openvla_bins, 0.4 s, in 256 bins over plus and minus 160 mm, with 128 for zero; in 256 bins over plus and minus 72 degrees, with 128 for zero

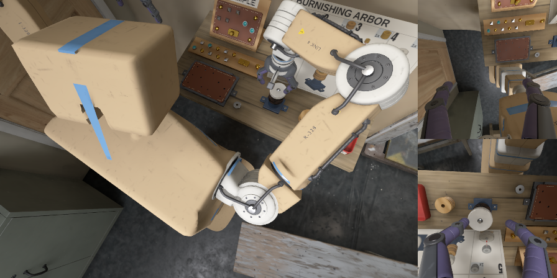R 221 -179 751, 13 27 95, -87 -44 24, 67, tips 0 -42 146, 0 42 147. L -207 -379 654, 14 28 95, 84 48 -26, 126, tips 0 75 146, 0 -74 147. Base. Camera 848, -14 -27 -95

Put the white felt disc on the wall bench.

142 133 145 128 128 128 118 128 132 128 128 124 128 128 128 128 128 128 128 255 128 128 128 128 128 128 128 128 128
